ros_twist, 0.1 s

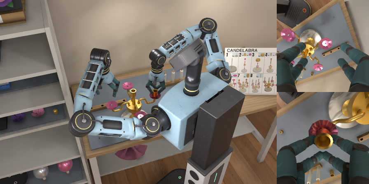R 343 -69 214, 1 3 -100, 77 64 2, 23, tips 18 -18 130, 19 21 130, -19 5 126, -19 -5 126. L 383 221 359, 6 -9 -99, 81 58 0, 65, tips 18 40 131, 19 -41 131, -19 -40 131, -19 40 131. Base. Camera -499 751 1285, 57 -47 -68, -65 -76 -3

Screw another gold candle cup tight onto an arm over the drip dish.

right_twist: {linear: {x: -0.028, y: -0.009, z: -0.001}, angular: {x: 0.00, y: 0.05, z: -1.46}}
right_gripper: {position: 0.008}
right_thumb: {thumb_x: 0.000, thumb_y: 0.000, thumb_z: 0.000}
right_index: {index_x: 0.000, index_y: 0.000, index_z: 0.000}
right_middle: {middle_x: 0.000, middle_y: 0.000, middle_z: 0.000}
right_ring: {ring_x: 0.000, ring_y: 0.000, ring_z: 0.000}
left_twist: {linear: {x: 0.000, y: 0.000, z: 0.000}, angular: {x: 0.00, y: 0.00, z: 0.00}}
left_gripper: {position: 0.065}
left_thumb: {thumb_x: 0.000, thumb_y: 0.000, thumb_z: 0.000}
left_index: {index_x: 0.000, index_y: 0.000, index_z: 0.000}
left_middle: {middle_x: 0.000, middle_y: 0.000, middle_z: 0.000}
left_ring: {ring_x: 0.000, ring_y: 0.000, ring_z: 0.000}
cmd_vel: {linear: {x: 0.000, y: 0.000}, angular: {z: 0.00}}
